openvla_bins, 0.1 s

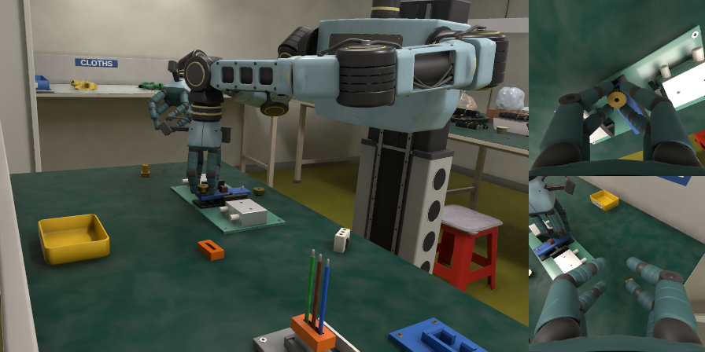R -245 -135 1111, -23 76 -60, -97 -13 22, 25, tips 19 -21 131, 19 21 131, -19 21 131, -19 -21 131. L -122 19 919, -6 96 26, 3 -26 97, 8, tips 19 11 131, 19 -12 131, -19 -12 131, -19 12 131. Base. Camera 319, 6 -96 -27

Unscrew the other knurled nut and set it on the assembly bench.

128 128 128 128 128 128 58 128 128 128 128 128 128 128 128 128 128 128 128 128 128 128 125 172 140 18 128 128 128 128 128 128 128 128 128 128 128 128 128 128 128
